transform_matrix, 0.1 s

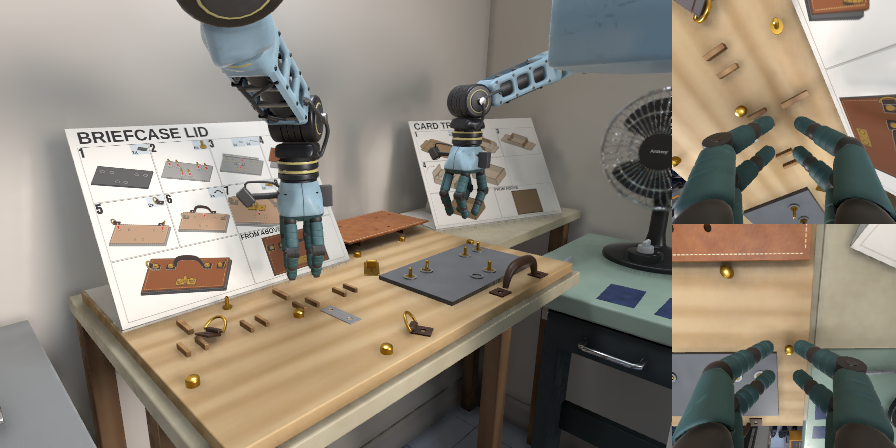R 394 -170 94, 0 0 -100, 0 -100 0, 20, tips 19 -18 131, 19 18 131, -19 18 131, -19 -18 131. L 400 256 73, 0 -1 -100, 87 -49 0, 20, tips 18 18 131, 19 -18 131, -19 -18 131, -19 18 131. Base. Camera -135 660 314, 72 -64 -26, -67 -75 -1
right matrix: 1.000 -0.001 0.000 0.394 -0.001 -1.000 0.003 -0.170 0.000 -0.003 -1.000 0.094; gripper: 0.020; thumb: 0.019 -0.018 0.131; index: 0.019 0.018 0.131; middle: -0.019 0.018 0.131; ring: -0.019 -0.018 0.131
left matrix: 0.493 0.870 -0.003 0.400 0.870 -0.493 -0.007 0.256 -0.008 0.001 -1.000 0.073; gripper: 0.020; thumb: 0.018 0.018 0.131; index: 0.019 -0.018 0.131; middle: -0.019 -0.018 0.131; ring: -0.019 0.018 0.131
base: 0.000 0.000 0.000

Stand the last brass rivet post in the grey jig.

right thumb: 0.019 -0.019 0.131
left matrix: 0.791 0.611 0.004 0.414 0.611 -0.791 -0.001 0.302 0.002 0.003 -1.000 0.073; middle: -0.019 -0.017 0.131
